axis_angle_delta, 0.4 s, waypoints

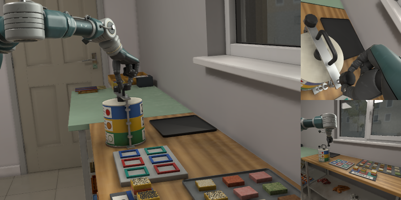R 374 -418 1079, 0 0 -100, 100 2 0, 14, tips 15 27 124, 15 67 125, 6 45 63, -10 42 56, -22 41 51. Base. Camera -594 -1382 1272, 74 65 -18, 65 -76 -7

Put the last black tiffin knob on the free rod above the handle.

position: 0.1 0.1 -1.1; gripper: 0.0; thumb: 0.0 1.0 -0.3; index: 0.1 -1.0 -0.3; middle: 0.0 0.0 0.0; ring: 0.0 0.0 0.0; little: 0.1 -0.1 0.1
base: 0.0 0.0 0.0
